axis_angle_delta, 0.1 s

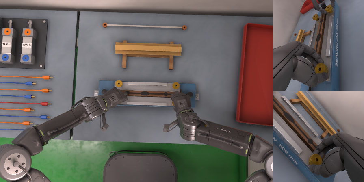R 486 -124 70, -1 0 -100, 99 17 -1, 21, tips 12 23 104, 20 56 105, 5 57 106, -8 34 48, -18 34 43. L 487 104 69, 0 1 -100, -57 82 1, 20, tips 15 -23 104, 20 -55 104, 5 -56 104, -8 -34 49, -18 -34 44. Base. Camera 403 25 1240, 11 1 -99, 3 -100 0

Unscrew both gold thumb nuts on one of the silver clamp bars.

right position: 0.1 -0.1 0.0; rotation: 0.00 -0.02 1.00 18.0; gripper: 0.6; thumb: 0.2 1.7 -0.5; index: -0.1 -0.9 -0.3; middle: 0.0 -1.0 -0.4; ring: -0.1 0.1 -0.1; little: 0.0 0.0 0.0
left position: 0.0 0.1 0.1; rotation: -0.02 0.00 1.00 17.5; gripper: 0.5; thumb: 0.0 -2.5 -1.0; index: -0.2 1.1 -0.3; middle: -0.1 1.1 -0.4; ring: 0.0 -0.1 -0.1; little: 0.0 0.0 0.0
base: 0.0 0.0 0.0
